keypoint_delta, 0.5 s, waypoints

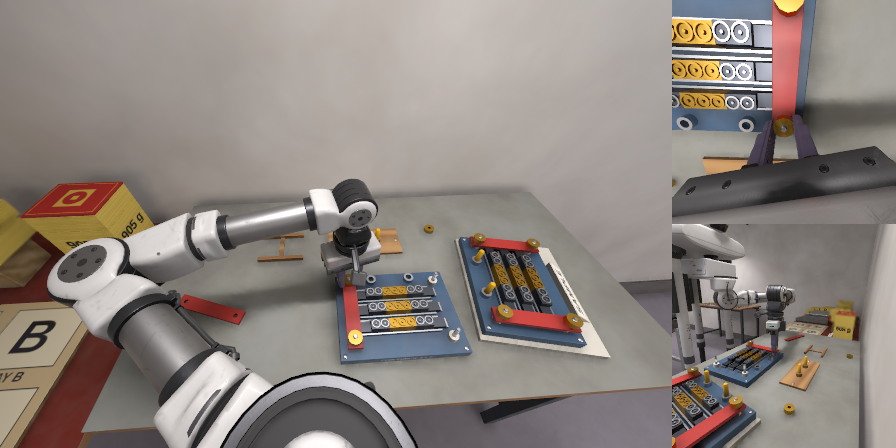R 29 495 316, 0 100 0, -95 0 -32, 25. Base. Camera 550, 0 71 70, 100 0 0

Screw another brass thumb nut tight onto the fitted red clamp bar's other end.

R500500499495500484508500520 B500500500
